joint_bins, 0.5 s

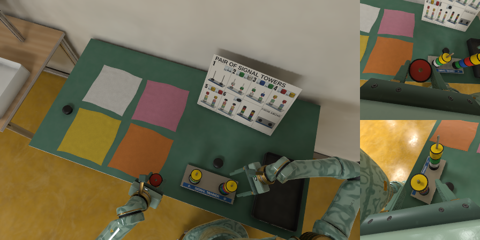R joints 103 60 -83 137 123 -65 4, 368 -90 1012, 3 65 -76, 100 -3 1, 76. L joints 105 73 -73 131 114 -76 40, 471 213 1070, 49 -45 -75, -68 -73 0, 49. Torso joints 252. Base. Camera 342 155 2005, 34 -10 -94, -28 -96 0

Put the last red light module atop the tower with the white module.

142 131 123 103 157 79 121 176 130 82 123 137 102 124 173 101 128 128 128 128
